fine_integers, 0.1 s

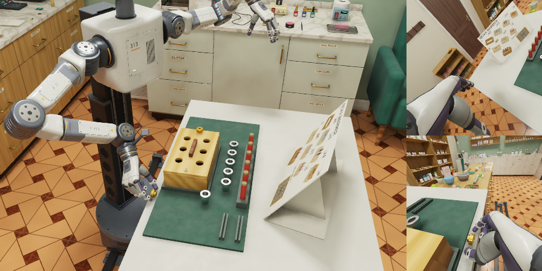R 465 -319 878, 58 27 -77, 41 -91 0, 25, tips 15 19 124, 15 75 125, 6 43 75, -10 40 66, -21 39 59. L 403 425 1193, 0 0 -100, -100 0 0, 96, tips 15 12 123, 21 -106 124, 4 -106 125, -13 -107 122, -28 -104 102. Base. Camera 1189 -981 1810, -50 64 -58, 78 62 2
46475,-31911,87840,-27592,-5966,-9962,2497,1515,1906,12421,1547,7460,12526,606,4345,7466,-990,4021,6641,-2081,3933,5928,40342,42462,119286,-22208,22220,8,9600,1502,1196,12309,2112,-10564,12424,402,-10617,12530,-1257,-10691,12154,-2815,-10436,10223,0,0,0

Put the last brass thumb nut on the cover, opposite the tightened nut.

46449,-31879,87610,-27589,-5980,-9964,2505,1526,1873,12425,1541,7468,12524,603,4347,7478,-995,4029,6661,-2057,3934,5864,40280,42465,119284,-22208,22219,1,9600,1501,1196,12309,2112,-10564,12425,402,-10617,12531,-1257,-10691,12154,-2816,-10435,10223,0,3,0
